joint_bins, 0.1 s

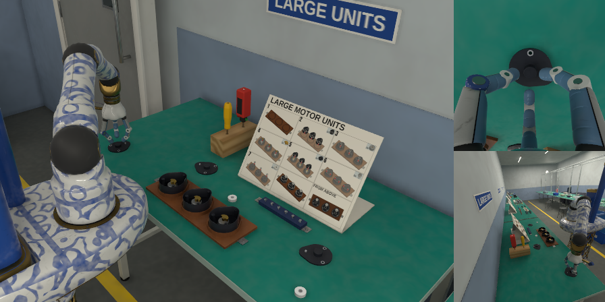R joints -59 66 -12 59 13 56 45, 423 485 45, -1 -1 -100, 100 3 -1, 35, tips 0 -25 147, 22 13 146, -22 12 146. Torso joints 588. Base. Camera -292 -869 871, 59 62 -51, 73 -69 1

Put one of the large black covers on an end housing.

128 129 128 126 128 128 128 62 128 128 128 128 128 128 128 128 128 128 128 128 128
